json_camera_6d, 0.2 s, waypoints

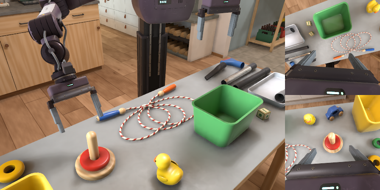R -179 75 659, 35 94 4, -79 32 -52, 110. L 248 -206 759, 0 85 53, -95 16 -26, 110. Camera 543, 0 -85 -52
{"right": {"position": [-0.179, 0.075, 0.659], "rotation": [0.502, -0.147, -0.852, -0.791, 0.319, -0.522], "gripper": 0.110}, "left": {"position": [0.248, -0.206, 0.759], "rotation": [0.307, 0.500, -0.810, -0.952, 0.164, -0.259], "gripper": 0.110}}

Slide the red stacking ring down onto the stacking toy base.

{"right": {"position": [-0.186, 0.059, 0.659], "rotation": [0.502, -0.147, -0.852, -0.790, 0.323, -0.521], "gripper": 0.110}, "left": {"position": [0.248, -0.205, 0.759], "rotation": [0.307, 0.500, -0.810, -0.952, 0.163, -0.260], "gripper": 0.110}}
